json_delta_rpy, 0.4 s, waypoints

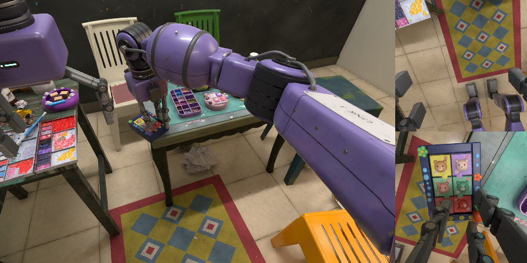R 804 -69 54, 0 -4 -100, 23 -97 4, 31. L 598 94 251, 0 0 -100, 0 -100 0, 128. Camera 289 -27 494, 67 -24 -70, -33 -94 0

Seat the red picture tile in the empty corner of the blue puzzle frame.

{"right": {"position": {"x": 1.9, "y": -4.0, "z": 0.9}, "rotation": {"roll": 0.1, "pitch": 0.1, "yaw": -0.1}, "grip": 0.25}, "left": {"position": {"x": 0.1, "y": 0.1, "z": -0.1}}}
